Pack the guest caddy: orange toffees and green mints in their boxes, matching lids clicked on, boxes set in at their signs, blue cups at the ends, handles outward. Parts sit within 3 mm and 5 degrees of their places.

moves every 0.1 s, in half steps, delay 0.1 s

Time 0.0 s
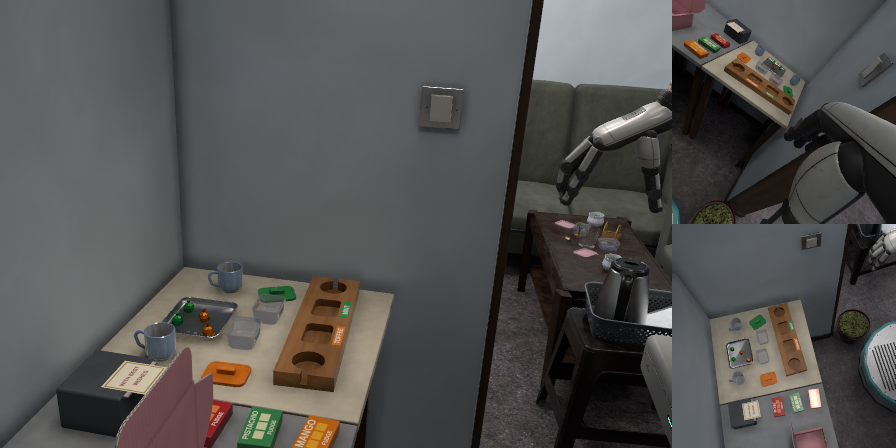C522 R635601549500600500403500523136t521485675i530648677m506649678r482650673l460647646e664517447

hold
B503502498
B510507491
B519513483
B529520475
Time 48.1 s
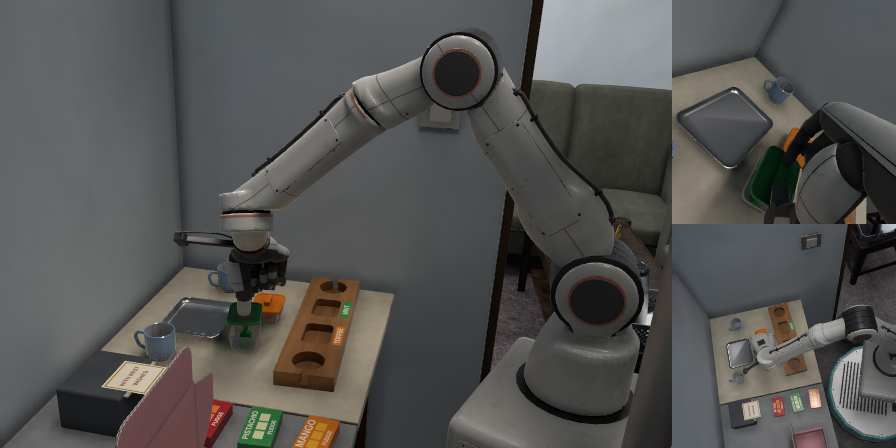C522 R461661536501600500503500600015t524541655i525590656m509564589r486561580l469559573e541533477

R502532499
R502522499
R502518499
R503518501
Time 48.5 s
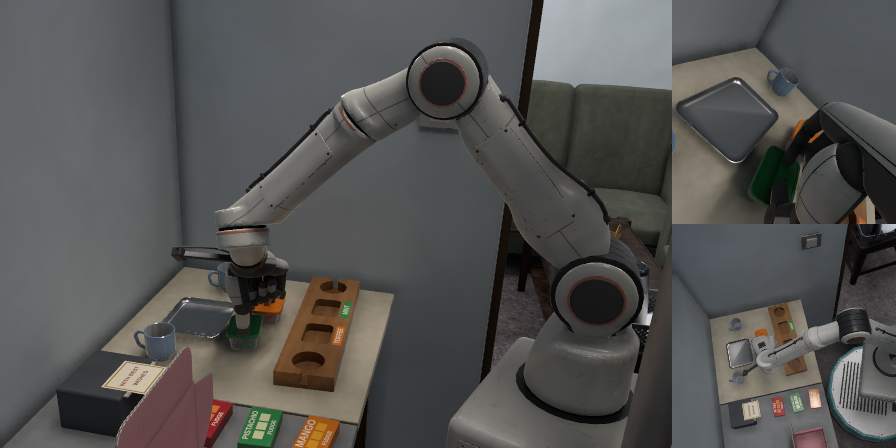C522 R461667536501600500504500600015t524540654i525590656m509564589r486561580l469559573e537536478

R504518500
R504520500
hold
R504518498
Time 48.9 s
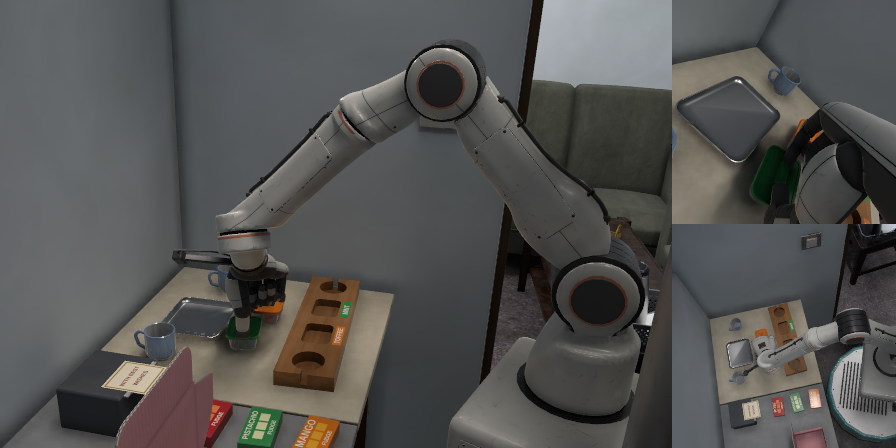C522 R461667536500600501504499600016t524540653i525589655m509564589r486561580l469559573e537536478

hold
hold
R506520500
R506524500
hold
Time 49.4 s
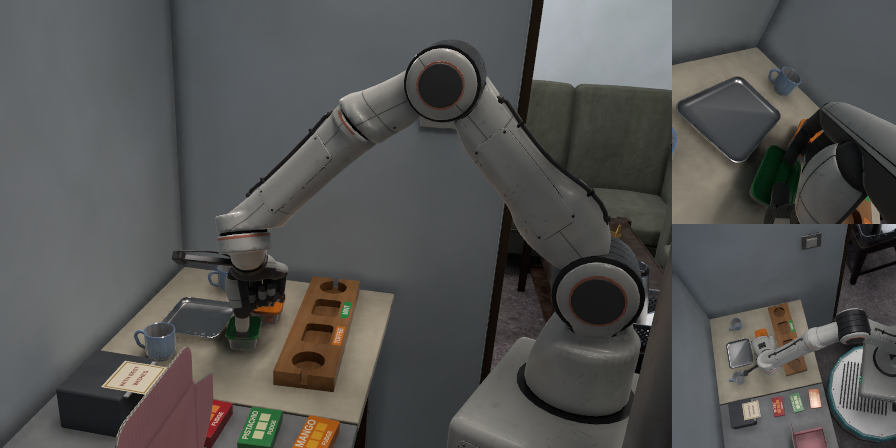C522 R461668536500600501504499600016t524540653i525589654m509564589r486561580l469559573e537537478

R506522498
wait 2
R506498498
R509472501497502499500
R522446511499504498500
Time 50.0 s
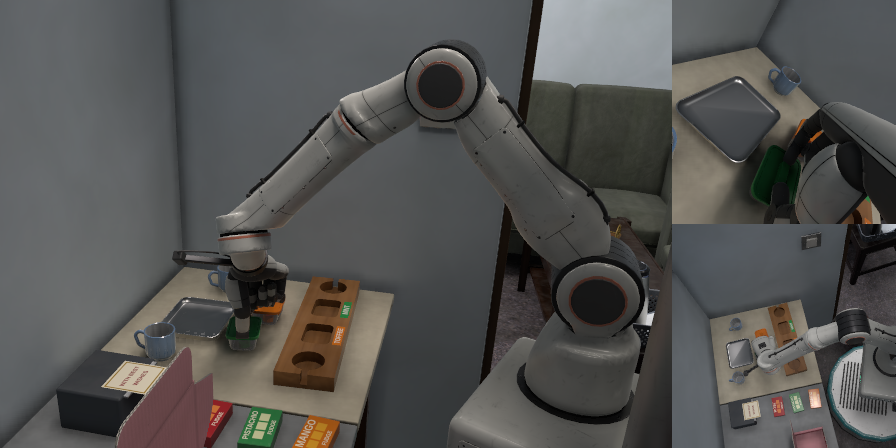C522 R461666536501600500505500600015t524540654i525590656m509564589r486561580l469559573e538535478

R537428522500504500500i501492497
R562438535500506500500
R586456551500508500500
R600476559499510498500
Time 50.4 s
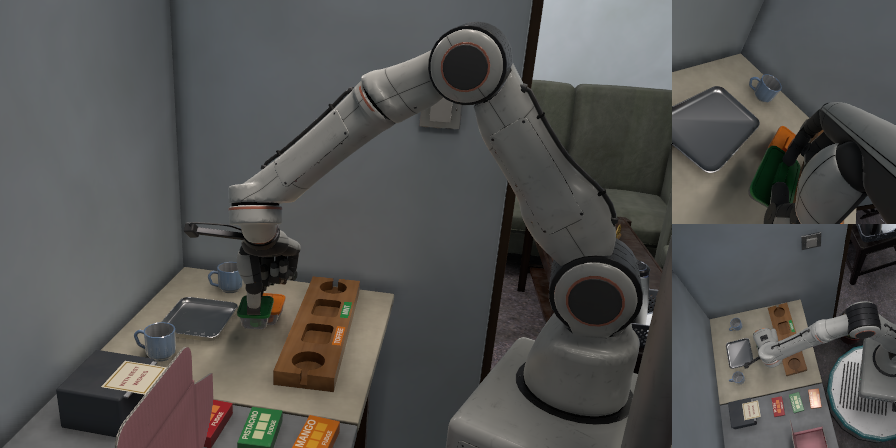C522 R471654542501600500509500600015t524540655i525589656m509564589r486561580l469559573e550527478

R602490560499510498500
R600500559500510500500
R594506555500508500500
R573510542502506499500
